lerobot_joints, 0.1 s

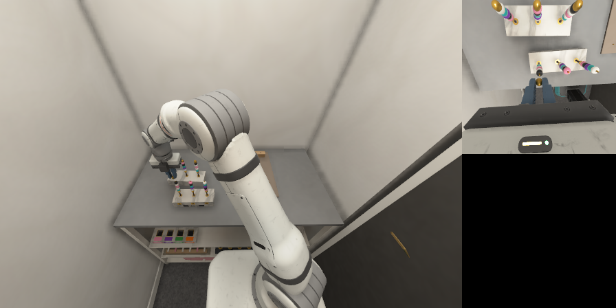R joints -46 31 95 0 54 46, 453 401 1065, 1 0 -100, 0 -100 0, 12. Torso joints 581. Base. Camera 6 148 1617, 72 -2 -69, -3 -100 0
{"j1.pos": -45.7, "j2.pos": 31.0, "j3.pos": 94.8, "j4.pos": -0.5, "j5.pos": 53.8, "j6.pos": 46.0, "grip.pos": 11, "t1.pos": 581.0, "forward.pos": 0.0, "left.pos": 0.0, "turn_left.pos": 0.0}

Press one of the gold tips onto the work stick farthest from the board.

{"j1.pos": -45.5, "j2.pos": 31.5, "j3.pos": 95.1, "j4.pos": -0.5, "j5.pos": 53.0, "j6.pos": 45.9, "grip.pos": 0, "t1.pos": 580.9, "forward.pos": -0.1, "left.pos": 0.0, "turn_left.pos": 0.0}
